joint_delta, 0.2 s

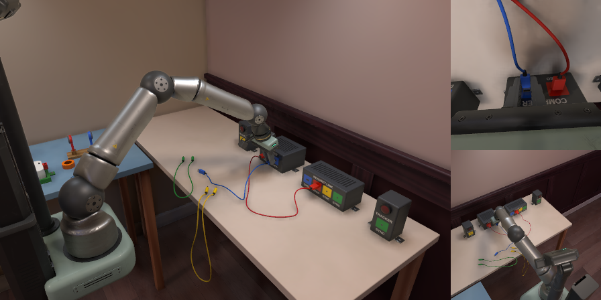R joints -20 47 -34 79 36 43 -22, 730 -4 54, 35 0 -94, 2 100 0, 15. Torso joints 393. Camera -64 -844 698, 50 73 -46, 82 -57 -1

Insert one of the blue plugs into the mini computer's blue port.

R506509501483500507504491
